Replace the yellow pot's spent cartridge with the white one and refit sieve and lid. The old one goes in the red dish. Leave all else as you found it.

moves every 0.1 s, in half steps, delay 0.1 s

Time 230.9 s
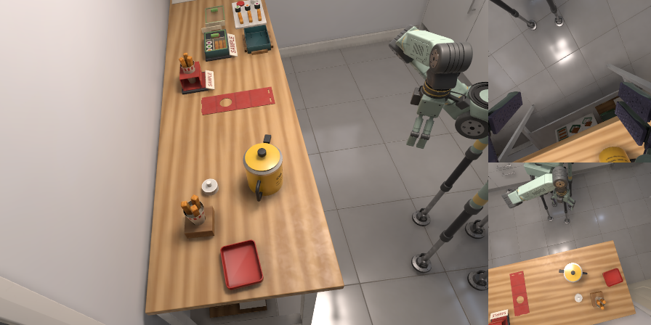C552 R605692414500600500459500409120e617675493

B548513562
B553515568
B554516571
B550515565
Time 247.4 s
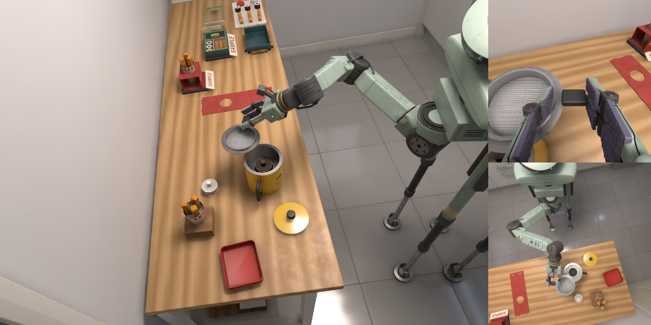C552 R479697447422559521525500597045e576698500

R457556538
R464576533500502500500
R473594524500502500500
R480604517
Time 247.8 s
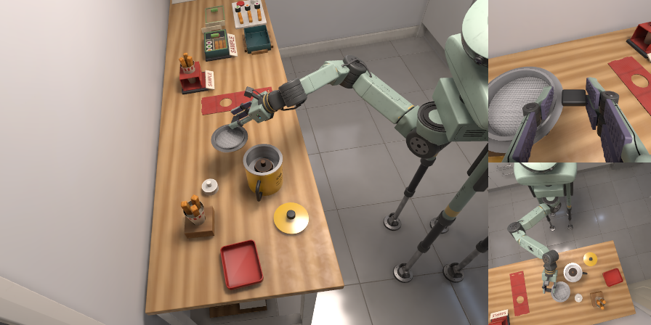C552 R469708456422559522527499596045e576705503

R487610512498502500500
R495602507498502500500
R498582502
R500556502
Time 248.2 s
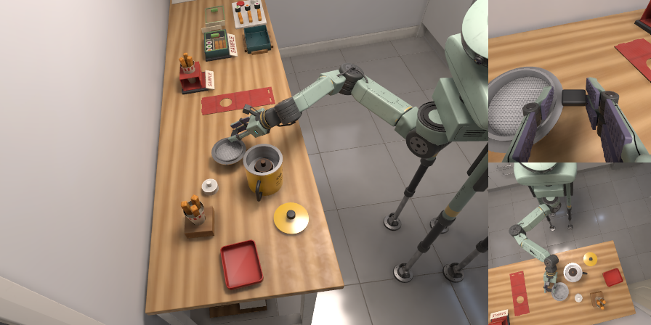C552 R466729458422558523528500596045e576717506

R500528500
hold
hold
R500500500500500500516
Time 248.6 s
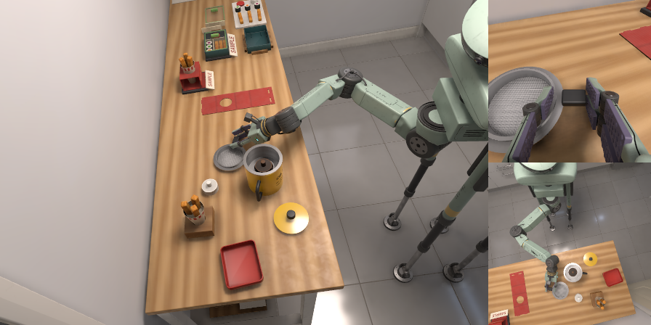C552 R466737458422558523528500596045e576721507

hold
hold
hold
hold
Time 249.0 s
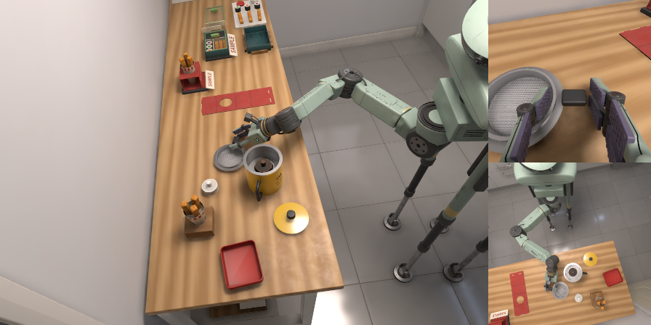C552 R466737458422558523528500596059e576721507

hold
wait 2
R500474500500500498500
R502444498499498496500
R507416489499496492500
